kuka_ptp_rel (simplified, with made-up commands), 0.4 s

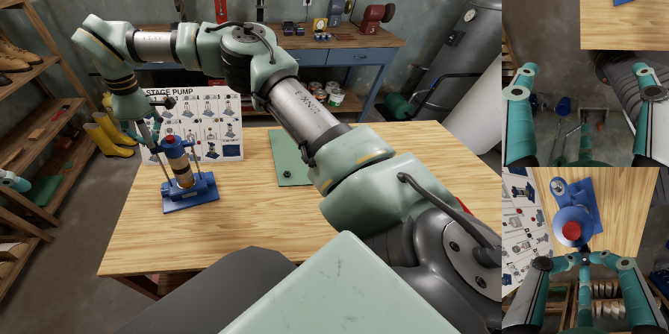R joints 102 11 -98 63 -112 109 80, 602 -61 269, 0 0 -100, -42 91 0, 15, tips 0 -14 145, 13 8 145, -15 8 145. L joints 119 44 -93 106 -109 125 -70, 438 217 395, 0 0 -100, 0 -100 0, 142, tips 0 82 147, 71 -41 147, -71 -41 147. Torso joints 426. Base. Head -35 48. Camera 91 -44 640, 55 -38 -74, -57 -82 0

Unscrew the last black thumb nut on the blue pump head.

R: PTP_REL {A1 1.65, A2 -0.39, A3 -3.56, A4 0.05, A5 4.33, A6 -2.89, A7 -46.66}
R: GRIP(0.4)
R: SET_thumb({thumb_x 0.0, thumb_y 3.6, thumb_z -2.1})
R: SET_index({index_x -4.0, index_y -3.0, index_z -3.1})
R: SET_middle({middle_x 4.0, middle_y -2.1, middle_z -3.1})
L: PTP_REL {A1 -0.01, A2 0.01, A3 -0.02, A4 -0.04, A5 -0.01, A6 -0.01, A7 -0.05}
